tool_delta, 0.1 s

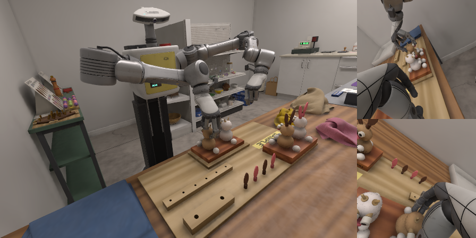R 94 317 602, -10 98 14, 34 17 -93, 54, tips 12 13 134, 26 80 135, 7 86 135, -11 44 71. L 337 296 810, 0 100 0, 66 0 75, 9, tips 17 -33 122, 18 -69 123, 7 -47 80, -11 -43 71. Base. Camera 441, -4 39 92, 100 9 0

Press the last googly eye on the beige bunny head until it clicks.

R500500500500500500481t502522497i499493498m500489498r500500497 L500500500t499501500i500500500m500500500r500500500 B500500500
